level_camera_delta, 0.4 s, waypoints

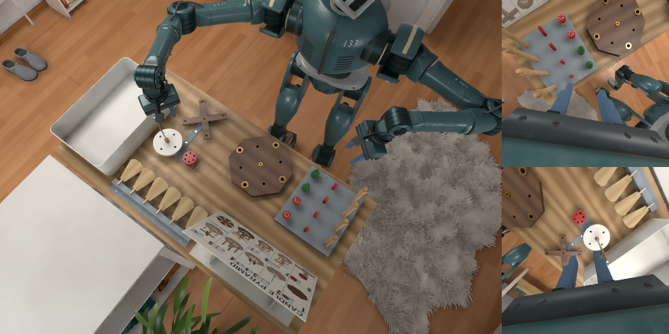R -280 987 554, 0 100 -1, -91 0 -42, 30. L 319 1012 429, -33 94 -5, -17 0 99, 46. Base. Camera 2078, 0 94 35, 100 1 0

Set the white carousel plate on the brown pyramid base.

R500500500500500500500 L501500500 B509466489
